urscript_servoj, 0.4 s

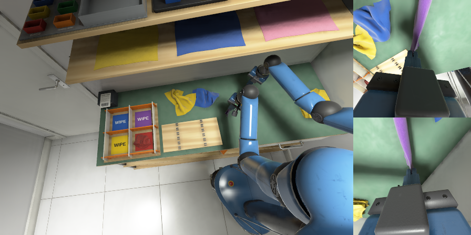R joints -20 40 54 5 -82 -115, 661 19 137, 16 15 -97, 69 69 22, 3. L joints -12 9 102 -11 -103 -37, 512 170 137, 16 15 -98, -69 -69 -22, 3. Torso joints 744. Base. Camera 112 444 1044, 39 6 -92, -11 -99 -11
servoj([-0.3521, 0.6923, 0.9419, 0.0877, -1.4241, -2.0057]) # right
rq_move(248) # right
servoj([-0.2008, 0.1595, 1.7786, -0.1889, -1.8062, -0.6401]) # left
rq_move(248) # left
set_torso([0.744])
set_base([0.000, 0.000, 0.0000])

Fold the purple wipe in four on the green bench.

servoj([-0.3129, 0.5258, 1.1602, 0.1395, -1.3941, -2.0457]) # right
servoj([-0.3128, 0.0773, 1.8102, -0.2860, -1.7277, -0.5401]) # left
rq_move(249) # left
set_base([0.000, 0.000, 0.0003])
